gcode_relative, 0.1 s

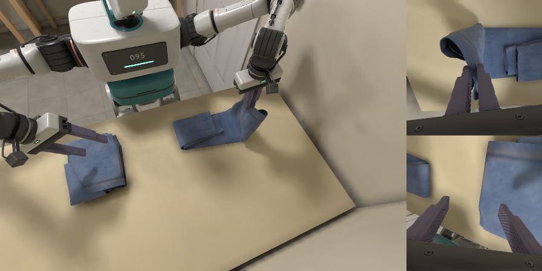R 359 -215 932, 0 51 -86, -4 -86 -51, 85. L 395 321 970, 0 14 -99, -4 -99 -14, 10. Base. Camera 704 -29 1521, -40 24 -89, 37 93 9

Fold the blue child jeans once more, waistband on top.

T1 G91 G1 X-0.7 Y-3.6 Z0.4 A-0.4 B-0.1 C0.0 S85.3
T2 G91 G1 X0.4 Y-7.2 Z2.5 A0.8 B-0.3 C0.0 S5.4
